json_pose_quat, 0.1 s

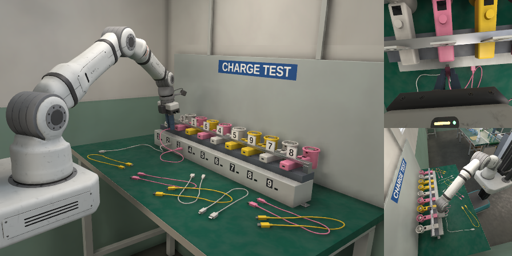R 748 237 123, 16 -2 -99, -18 -98 -1, 11. Base. Camera -268 -822 472, 72 66 -23, 68 -73 2
{"arm": {"position": [0.748, 0.237, 0.123], "rotation": [0.004, 0.993, -0.088, 0.083], "gripper": 0.011}, "base": [0.000, 0.000, 0.000]}

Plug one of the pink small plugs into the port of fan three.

{"arm": {"position": [0.753, 0.237, 0.122], "rotation": [0.010, 0.992, -0.091, 0.084], "gripper": 0.000}}
